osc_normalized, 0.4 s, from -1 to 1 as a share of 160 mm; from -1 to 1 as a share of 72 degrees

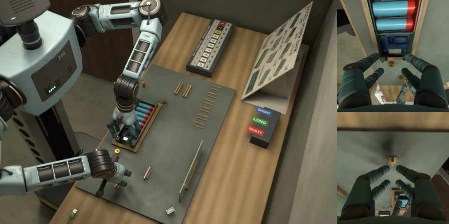R 457 -158 59, -5 31 -95, -99 -13 1, 12, tips 19 -14 131, 19 14 131, -19 14 131, -19 -14 131. L 385 -9 70, 1 -26 -97, 100 6 -1, 52, tips 19 32 131, 19 -36 131, -19 -28 130, -19 28 130. Base. Camera 890 -574 1199, -29 52 -80, 87 49 0

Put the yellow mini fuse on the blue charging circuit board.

[0.000, 0.000, 0.000, 0.000, 0.000, 0.000, 0.79, 0.000, 0.000, 0.000, 0.000, 0.000, 0.000, 0.000, 0.000, 0.000, 0.000, 0.000, 0.000, 0.016, 0.304, 0.258, 0.036, -0.003, 0.000, 0.13, 0.000, 0.000, 0.000, 0.000, 0.032, -0.001, 0.000, -0.018, 0.007, 0.000, 0.021, 0.007, 0.000, 0.000, 0.000]
